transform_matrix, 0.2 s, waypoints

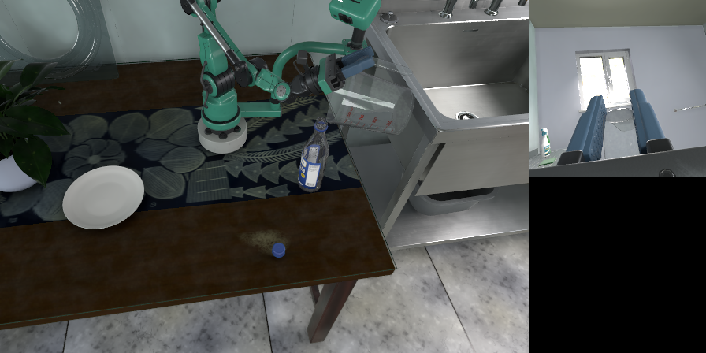R 198 300 402, 15 80 58, 98 -18 -1, 22. Camera 800 69 800, -62 5 -78, 4 100 3
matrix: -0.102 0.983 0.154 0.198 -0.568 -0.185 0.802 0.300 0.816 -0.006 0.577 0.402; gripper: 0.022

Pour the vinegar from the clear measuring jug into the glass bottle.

matrix: -0.125 0.983 0.135 0.194 -0.660 -0.184 0.728 0.281 0.741 0.002 0.672 0.406; gripper: 0.000
